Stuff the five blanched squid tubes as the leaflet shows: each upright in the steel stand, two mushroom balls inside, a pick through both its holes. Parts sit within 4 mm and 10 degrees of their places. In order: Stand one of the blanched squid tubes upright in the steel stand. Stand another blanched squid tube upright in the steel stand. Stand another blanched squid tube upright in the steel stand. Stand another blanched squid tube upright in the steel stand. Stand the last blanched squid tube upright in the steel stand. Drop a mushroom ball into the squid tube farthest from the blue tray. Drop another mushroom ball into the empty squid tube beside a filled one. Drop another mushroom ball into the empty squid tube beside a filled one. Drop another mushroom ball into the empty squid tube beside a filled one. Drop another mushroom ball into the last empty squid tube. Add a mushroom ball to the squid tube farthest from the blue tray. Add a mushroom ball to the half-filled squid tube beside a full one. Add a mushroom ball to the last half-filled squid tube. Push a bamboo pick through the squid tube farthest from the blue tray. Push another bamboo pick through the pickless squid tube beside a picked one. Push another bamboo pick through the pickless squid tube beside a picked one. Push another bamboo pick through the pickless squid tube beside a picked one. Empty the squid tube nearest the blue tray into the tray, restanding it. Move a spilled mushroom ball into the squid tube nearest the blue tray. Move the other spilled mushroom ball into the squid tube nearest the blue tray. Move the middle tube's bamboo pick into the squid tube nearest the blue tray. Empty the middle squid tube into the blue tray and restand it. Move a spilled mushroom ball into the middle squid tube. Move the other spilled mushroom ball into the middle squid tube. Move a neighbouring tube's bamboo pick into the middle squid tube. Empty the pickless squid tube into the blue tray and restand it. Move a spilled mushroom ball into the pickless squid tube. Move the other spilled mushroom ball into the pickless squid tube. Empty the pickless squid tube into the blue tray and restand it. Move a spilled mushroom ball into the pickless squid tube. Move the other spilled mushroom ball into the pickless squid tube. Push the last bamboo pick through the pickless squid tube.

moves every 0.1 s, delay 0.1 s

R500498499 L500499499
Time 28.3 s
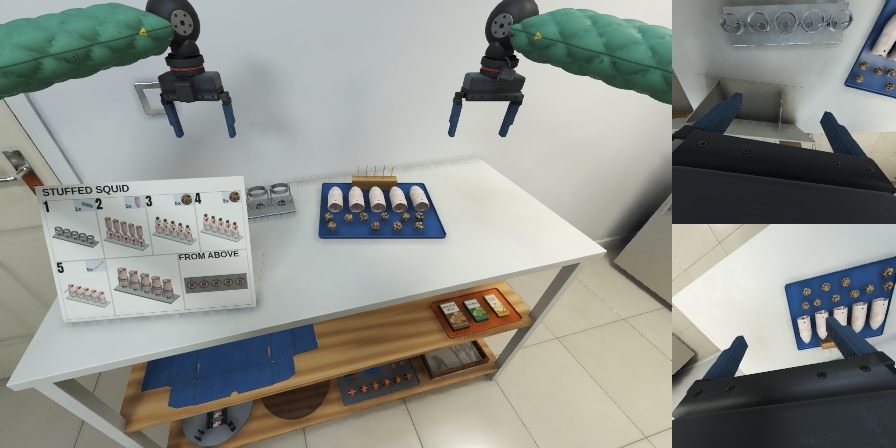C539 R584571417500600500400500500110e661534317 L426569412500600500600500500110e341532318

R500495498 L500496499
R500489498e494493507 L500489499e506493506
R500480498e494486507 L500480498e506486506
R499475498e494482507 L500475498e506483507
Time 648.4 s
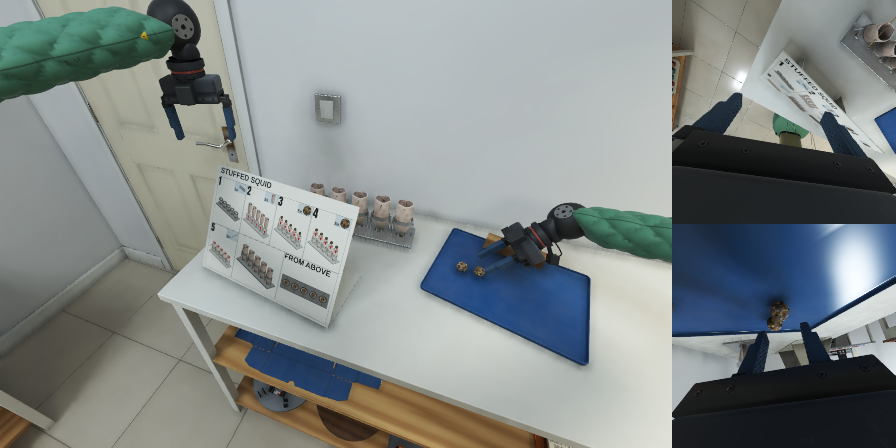C539 R600649387428569502497500400045e687562278 L426571413500600500600500500110e341532319

hold
hold
hold
R497498499
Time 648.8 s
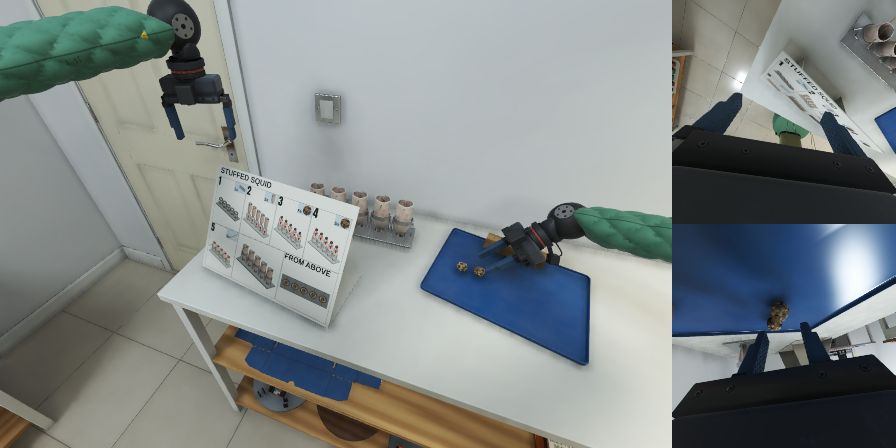C539 R600649387428570502497500400045e687562278 L426570412500600500600500500110e341532319

hold
R497498499
hold
R499498499
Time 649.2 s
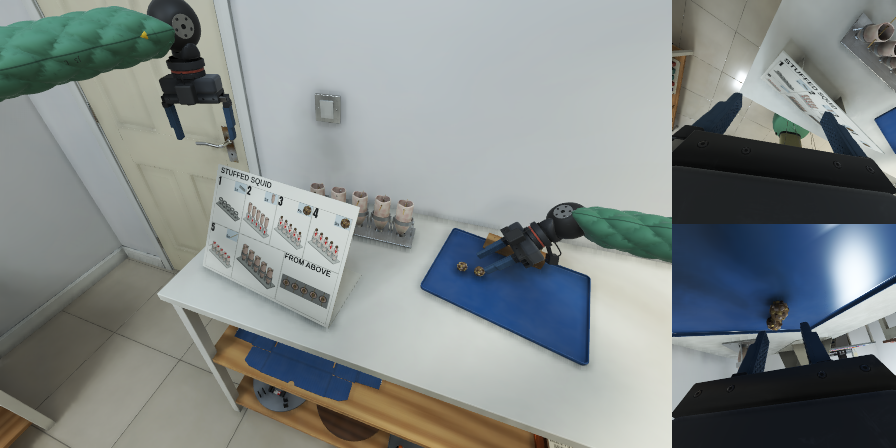C539 R599649387428570502497500400045e687562278 L426571412500600500600500500110e341532319

hold
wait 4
R499503499500499504497
R499509499500497507496
R499513499500496507500
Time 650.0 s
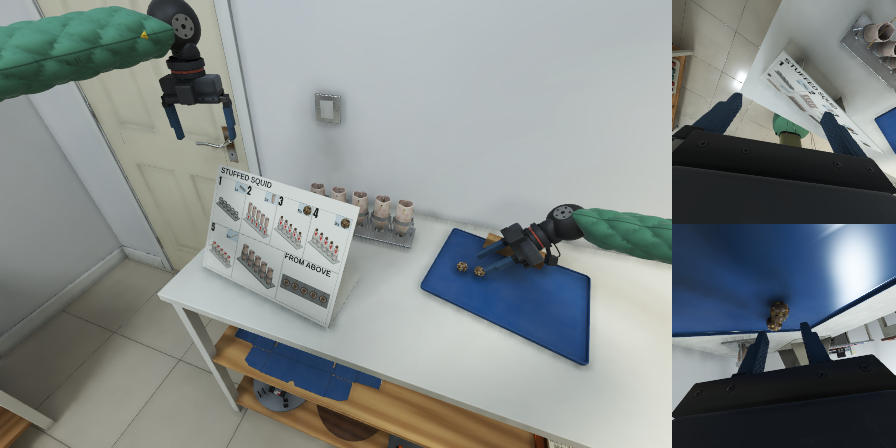C539 R600650387426567501498499400042e687563278 L426570413500600500600500500110e341532319

R499513500501497506497
R499512499
R499510499
R498504499500500500500
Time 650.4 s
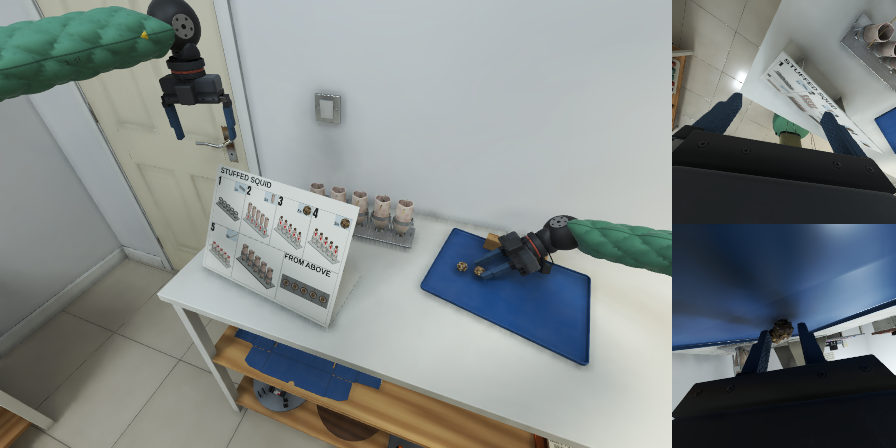C539 R599656387421562499502500400038e685567280 L426571412500600500600500500110e341532318

R499501498
hold
R499499499500500500497
hold
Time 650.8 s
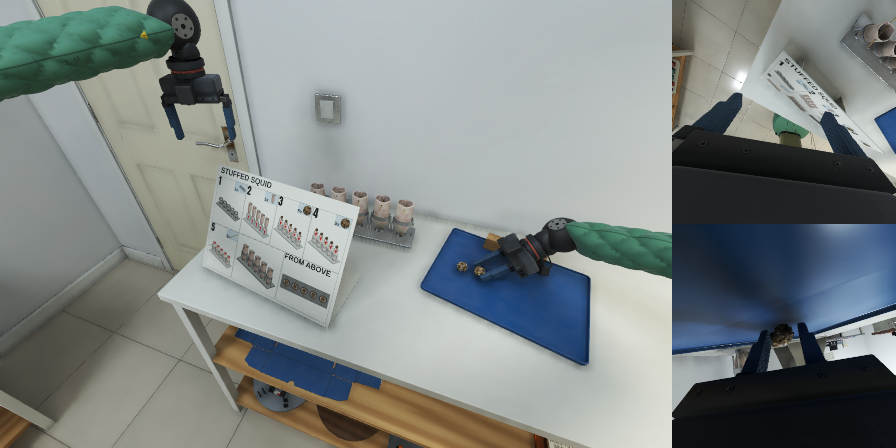C539 R599657387421562499502500400038e685568281 L426570412500600500600500500110e341532319

R499498499500500500497
hold
R499498499500500500497
hold
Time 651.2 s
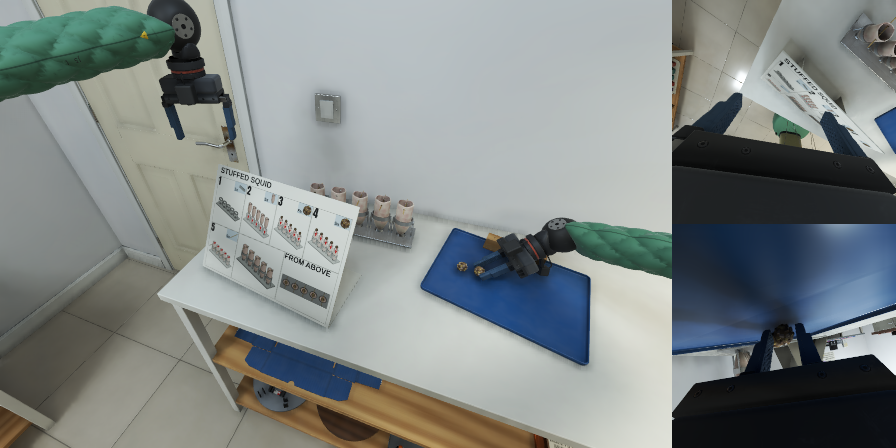C539 R599658387421561498502500400032e685568281 L426571412500600500600500500110e341532319

R499498499500500500497
hold
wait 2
R499494499501500499500
R500490499
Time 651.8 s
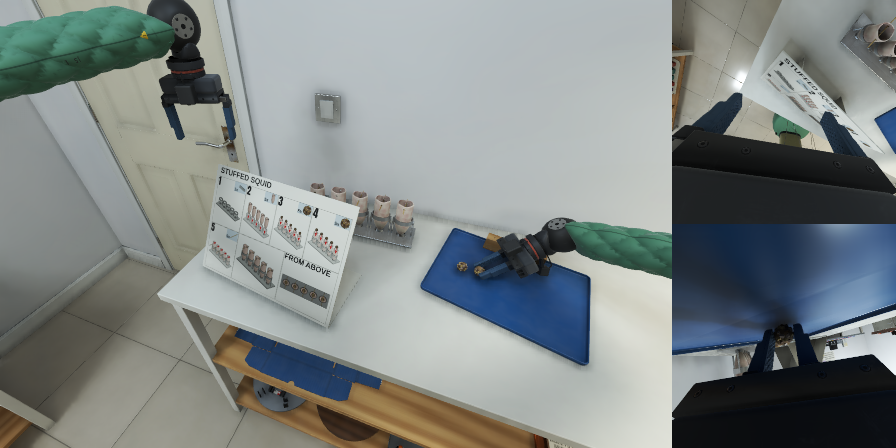C539 R599658387421561498502500400027e685568281 L426571412500600500600500500110e341532319

R501488499500500497500
R502490498500500494500e498490507
R503493498500500490500e498489507
R505496498500500487500e497489509
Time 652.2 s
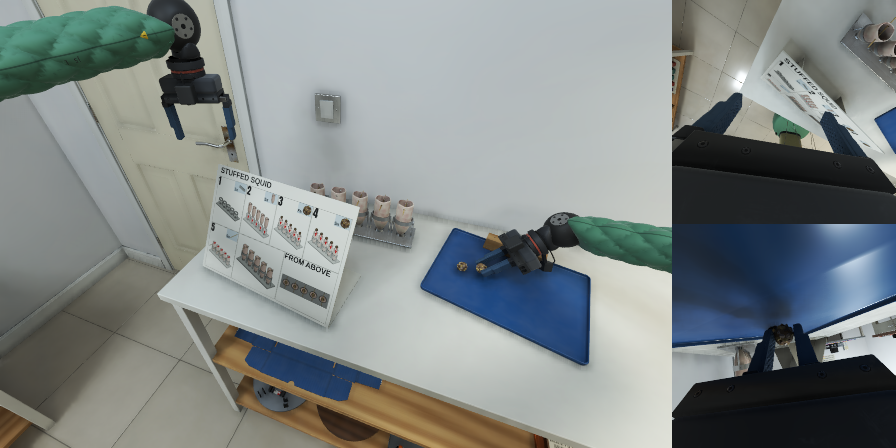C539 R600654387424565499502500400027e685565280 L426570412500600500600500500110e341532319

R506498497500499484500
R507499497500500482500
R507499496500500481500
R507499496501500482500
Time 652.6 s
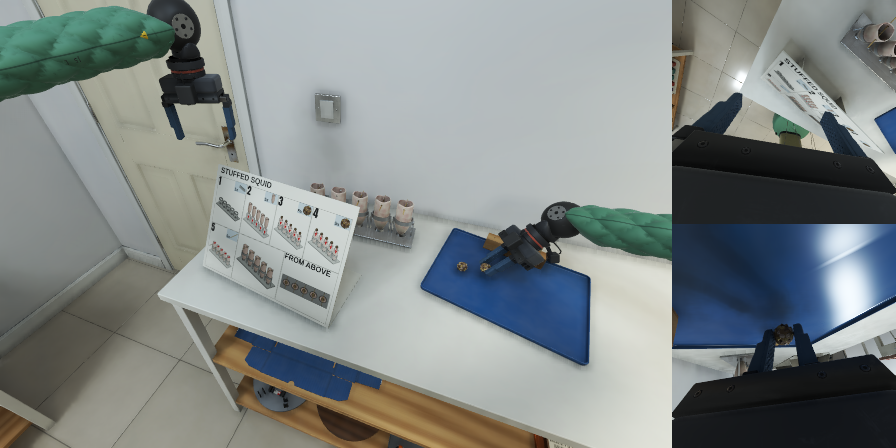C539 R603654386440580499502500400027e686560281 L426570412500600500600500500110e341532319

R507498497501500482500
R508499497500500481500
R508498497500500481500e491488519
R507499497500500481500e490487521
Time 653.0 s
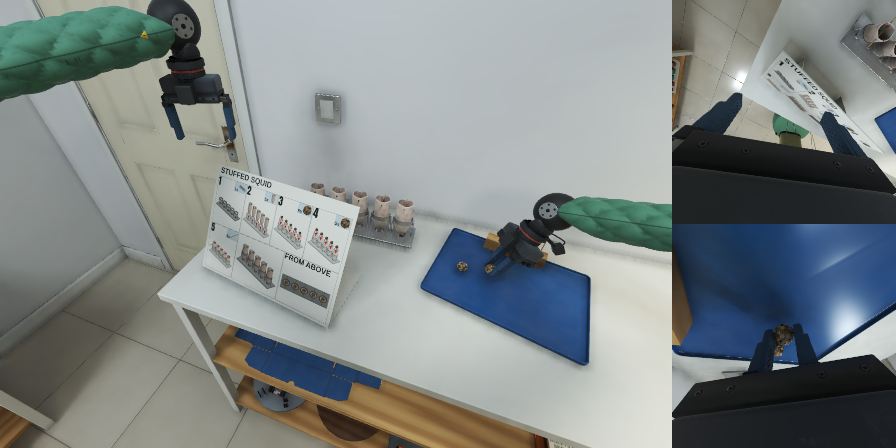C539 R606654385462593499502500400027e685556282 L426570412500600500600500500110e341532319

R507498497501500481500
R508498497500500481500
R508498497500499481500
R508499497500499481500
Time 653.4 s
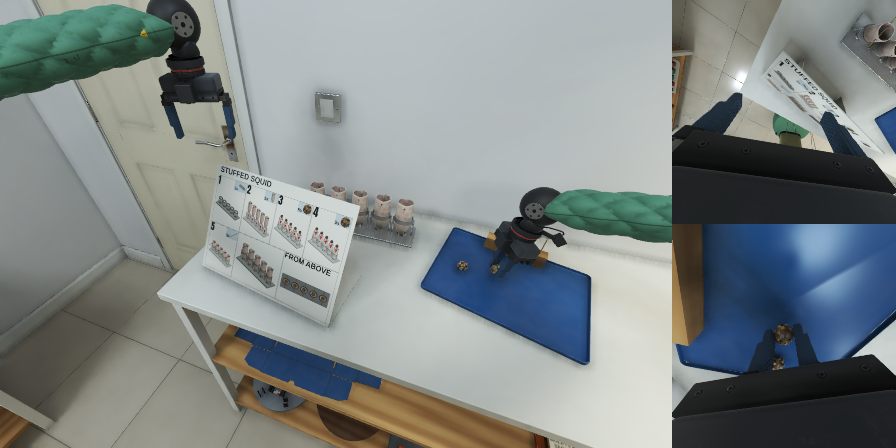C539 R610653384489599500502500400027e683550287 L426570412500600500600500500110e341531319

R507498496501500481500
R507498497500500482500
R508498496500500481500e488503522
R507498497501500481500e488505522
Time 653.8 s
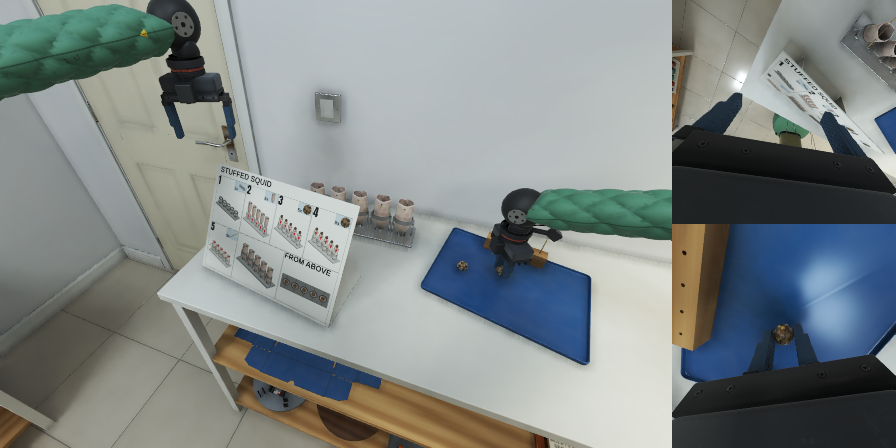C539 R613654384512599500502500400027e679547294 L426570412500600500600500500110e341531319

R508499497500500482500e486501524
R508498497500500482500
R508498497500500481500e485505524
R507497497501500481500e485511524
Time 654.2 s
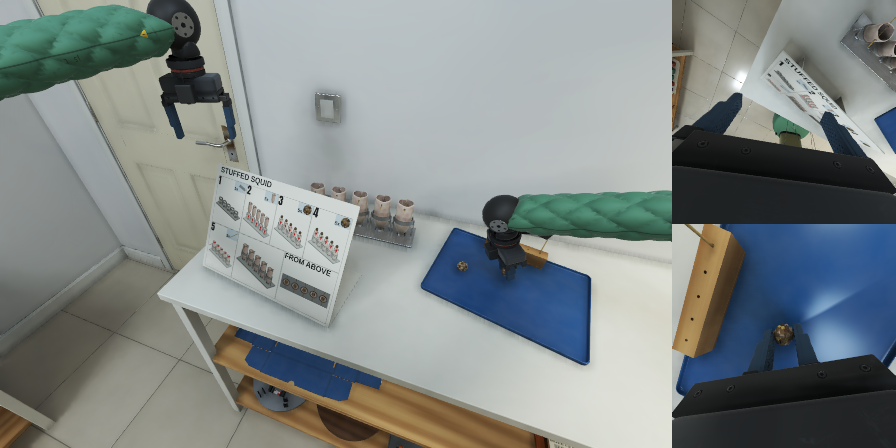C539 R617654383541591501502500400027e675548301 L426570412500600500600500500110e341532319

R508498496501500481500e484510524
R508498497501500481500
R508500496500500482500
R507498497500500483500
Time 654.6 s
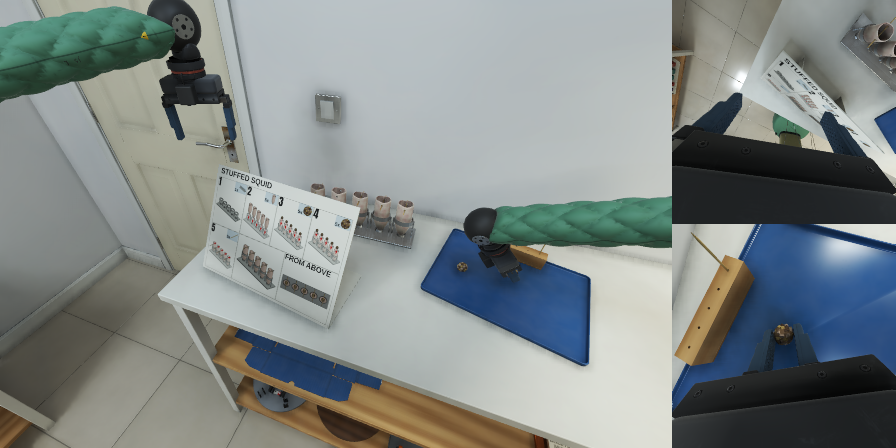C539 R621654382564577502502500400027e671551308 L426571412500600500600500500110e341532319

R506502497500500485500
R505504497500500487500
R503504498500500491500
R502504499500500494500
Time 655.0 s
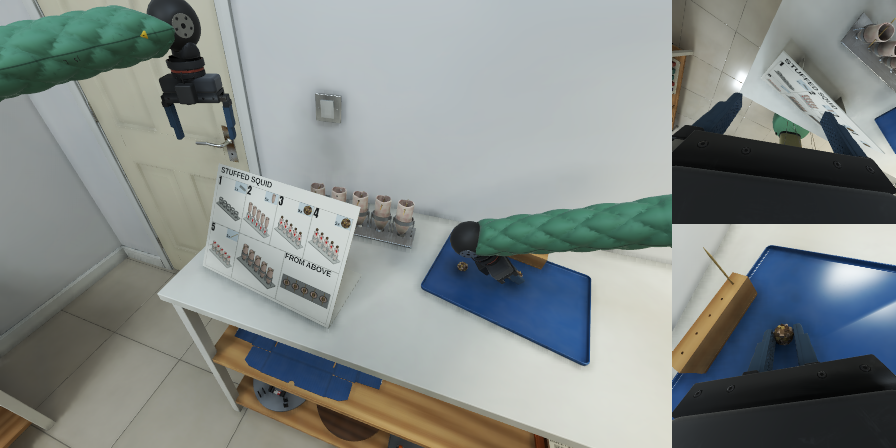C539 R624655381579561502502500400027e665552315 L426570412500600500600500500110e341532318

R501504499
R500503498
hold
R500499499
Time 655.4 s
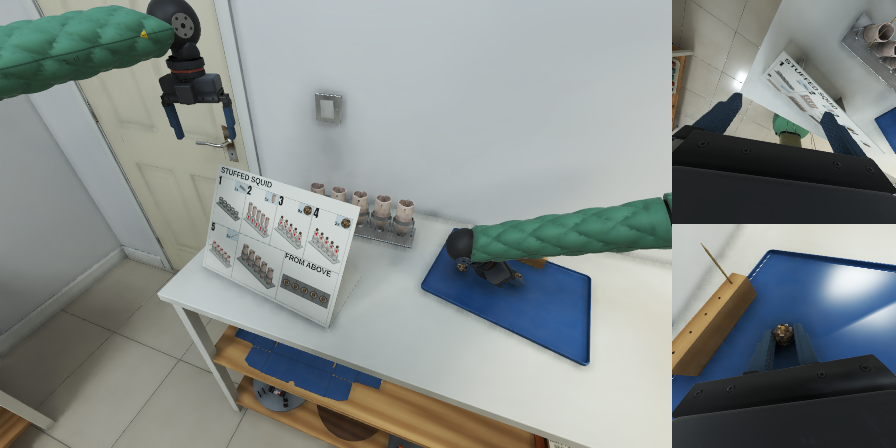C539 R624657381582557501502500400027e663553317 L426570412500600500600500500110e341532318

hold
hold
R500499499
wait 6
R500499499
hold
hold
R500499499501500500513
hold
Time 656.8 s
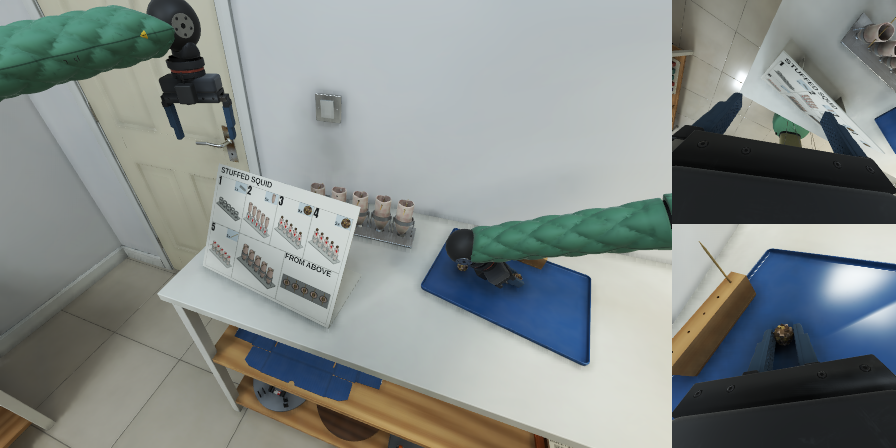C539 R625658381582557502502500400027e663554317 L426570412500600500600500500110e341532318

R500499499500500500500
hold
R495494499e493497508
R487487499
